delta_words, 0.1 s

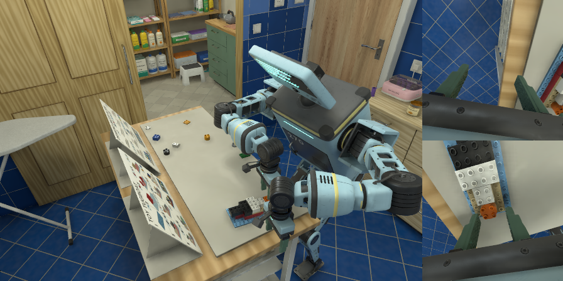R 177 829 808, 1 100 0, -30 0 95, 44. L 171 819 590, -1 100 0, -32 0 95, 79. Base. Camera 1764, -3 58 82, 100 5 0

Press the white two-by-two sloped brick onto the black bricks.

R left 21 up 4 away 23 cw 7 L left 1 B500500500
